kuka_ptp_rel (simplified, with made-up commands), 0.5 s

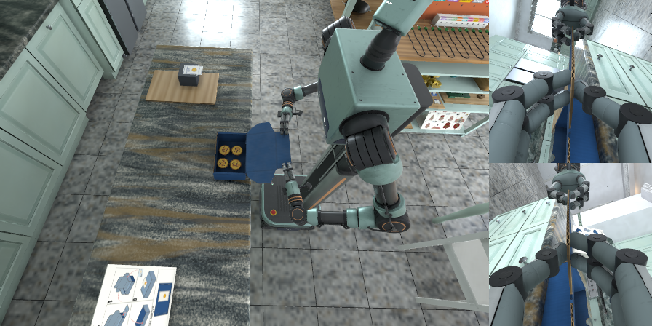R joints -42 20 109 111 -75 -99, 197 -91 1011, 15 99 -4, 28 0 96, 0, tips 0 -9 145, 12 6 146, -12 5 146. L joints -42 20 109 111 -75 -99, 198 93 1011, 15 -99 -4, -28 0 -96, 0, tips 0 9 144, 12 -6 145, -12 -5 146. Torso joints 871. Base. Camera 413 538 1910, -2 -45 -89, -100 -2 3

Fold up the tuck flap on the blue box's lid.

R: PTP_REL {A1 1.39, A2 1.88, A3 3.15, A4 -1.92, A5 -0.27, A6 24.83}
L: PTP_REL {A1 1.20, A2 1.98, A3 3.38, A4 -1.80, A5 0.14, A6 24.81}
